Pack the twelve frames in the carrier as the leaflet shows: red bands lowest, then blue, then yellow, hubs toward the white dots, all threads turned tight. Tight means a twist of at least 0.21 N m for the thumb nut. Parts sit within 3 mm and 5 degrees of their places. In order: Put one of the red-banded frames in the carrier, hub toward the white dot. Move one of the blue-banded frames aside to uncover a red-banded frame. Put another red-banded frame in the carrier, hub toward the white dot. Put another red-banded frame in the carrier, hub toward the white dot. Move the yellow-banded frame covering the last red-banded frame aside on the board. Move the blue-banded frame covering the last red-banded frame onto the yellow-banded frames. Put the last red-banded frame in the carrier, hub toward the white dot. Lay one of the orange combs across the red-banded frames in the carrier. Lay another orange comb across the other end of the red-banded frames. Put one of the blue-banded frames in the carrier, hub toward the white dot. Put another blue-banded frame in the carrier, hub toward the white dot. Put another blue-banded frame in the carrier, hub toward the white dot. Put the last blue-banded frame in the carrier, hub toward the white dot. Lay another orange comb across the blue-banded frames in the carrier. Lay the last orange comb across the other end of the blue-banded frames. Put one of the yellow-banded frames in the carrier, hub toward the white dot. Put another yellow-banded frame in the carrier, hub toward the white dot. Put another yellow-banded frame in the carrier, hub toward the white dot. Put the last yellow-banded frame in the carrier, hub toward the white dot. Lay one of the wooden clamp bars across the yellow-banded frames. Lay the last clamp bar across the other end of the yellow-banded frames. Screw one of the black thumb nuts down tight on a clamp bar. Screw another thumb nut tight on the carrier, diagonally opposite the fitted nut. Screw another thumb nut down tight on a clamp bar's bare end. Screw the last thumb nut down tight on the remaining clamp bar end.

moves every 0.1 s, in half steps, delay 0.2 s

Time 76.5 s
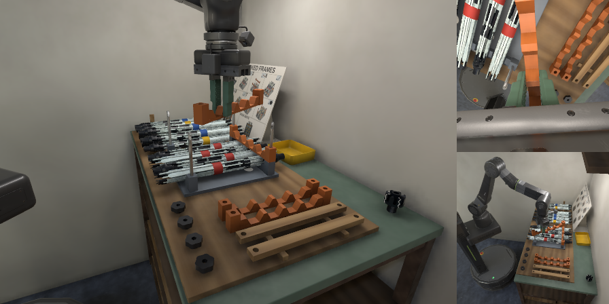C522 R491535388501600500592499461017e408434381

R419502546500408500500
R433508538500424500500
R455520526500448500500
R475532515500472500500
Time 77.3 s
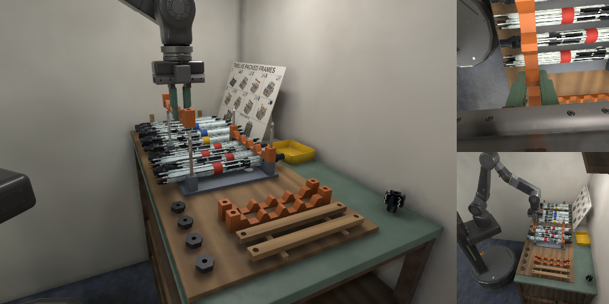C522 R471542400500600500591500542017e398428385

hold
hold
R498502501499500498500
R498506501
R498512501
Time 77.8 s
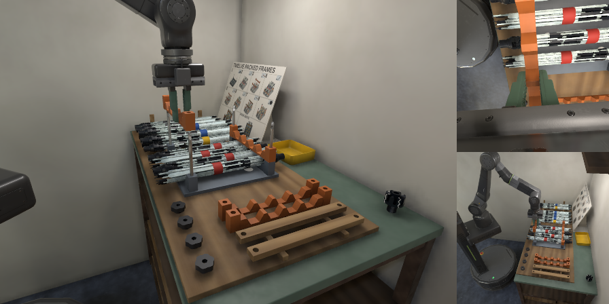C522 R471542400500600500591500542017e398428386

R498516499
R498512499
R498504499
R498500501
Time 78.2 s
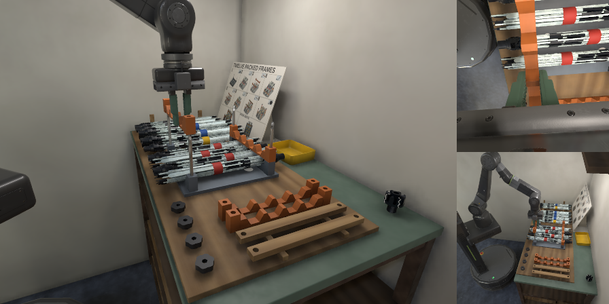C522 R471546400501600499591500542017e399429386

hold
hold
hold
R498516499
R498536499
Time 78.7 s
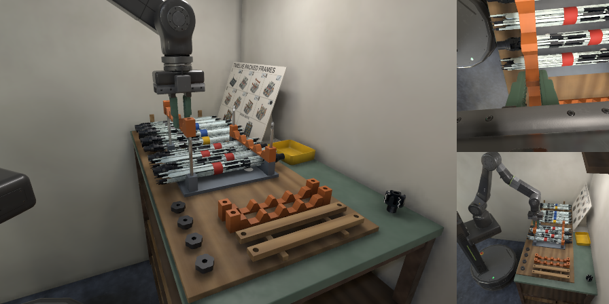C522 R471546400501600499591499542017e399429386

R498556499
R498568499
R498570499
R498564501
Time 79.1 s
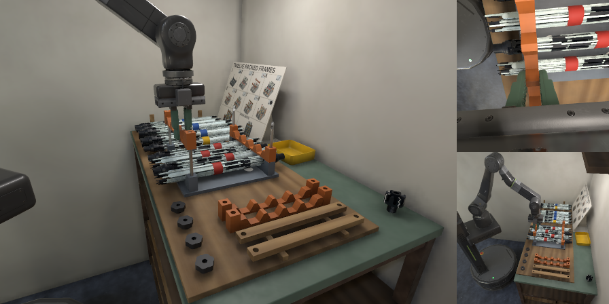C522 R471558400501600499591500542017e405434389

R498550501
R498536499
R498520499
R498508499
